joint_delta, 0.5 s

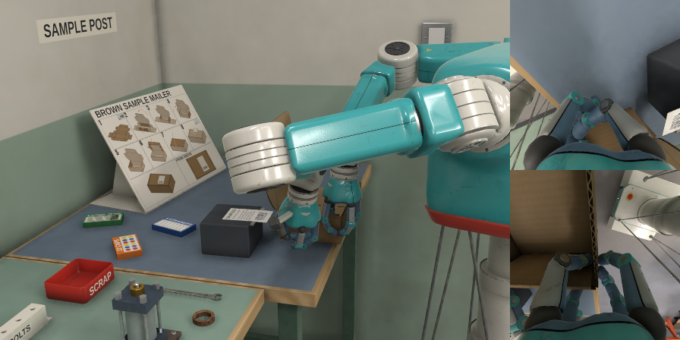R joints 97 2 -96 83 -90 65 130, 339 110 34, 6 3 -100, -87 50 -4, 10, tips 0 -14 121, 13 0 121, 0 10 119, -12 0 120. L joints 62 65 -81 128 -121 68 125, 379 230 26, 22 -8 -97, 71 69 10, 0, tips 0 -25 79, -14 0 93, 0 1 108, -104 0 100. Torso joints 479. Base. Camera -244 1159 554, 58 -75 -30, -80 -60 -4

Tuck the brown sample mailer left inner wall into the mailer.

R500500498508497498511490t499511493i496496498m496496498r511497493 L506518504509524510489500t500501506i496500490m500511488r505500505 B500500500
